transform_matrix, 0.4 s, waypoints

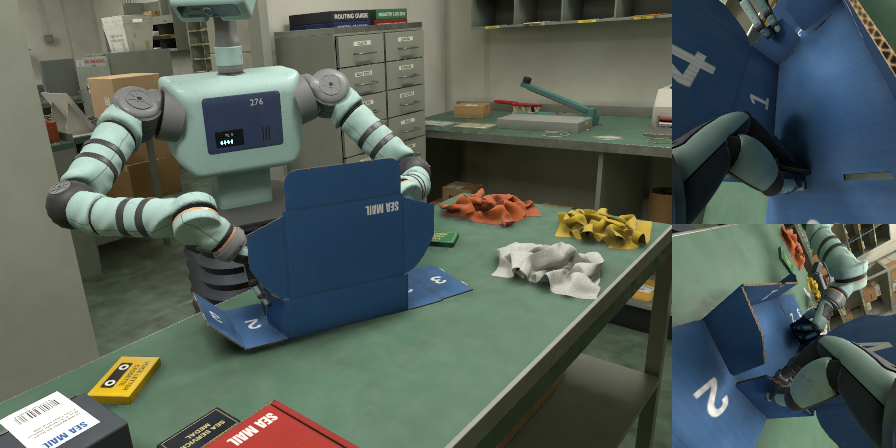R 513 -100 65, 25 9 -96, -9 99 6, 1, tips 13 28 105, 18 40 105, 3 43 105. L 521 122 15, 14 5 -99, -55 83 -3, 2, tips 10 -16 105, 16 -26 98, 4 -35 100. Base. Camera 1414 -355 510, -87 37 -32, 42 91 -7
right matrix: -0.964 -0.087 0.252 0.513 -0.068 0.994 0.085 -0.100 -0.258 0.065 -0.964 0.065; gripper: 0.001; thumb: 0.013 0.028 0.105; index: 0.018 0.040 0.105; middle: 0.003 0.043 0.105
left matrix: -0.823 -0.551 0.139 0.521 -0.550 0.834 0.052 0.122 -0.144 -0.034 -0.989 0.015; gripper: 0.002; thumb: 0.010 -0.016 0.105; index: 0.016 -0.026 0.098; middle: 0.004 -0.035 0.100
base: 0.000 0.000 0.000

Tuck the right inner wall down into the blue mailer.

right matrix: -0.985 0.012 0.170 0.499 0.057 0.964 0.261 -0.158 -0.160 0.267 -0.950 0.098; gripper: 0.022; thumb: 0.013 0.017 0.104; index: 0.017 0.056 0.105; middle: 0.003 0.058 0.105
left matrix: -0.820 -0.554 0.144 0.522 -0.555 0.831 0.037 0.121 -0.140 -0.050 -0.989 0.002; gripper: 0.000; thumb: 0.016 -0.048 0.093; index: 0.015 -0.019 0.093; middle: 0.005 -0.028 0.099
base: 0.000 0.000 -0.001
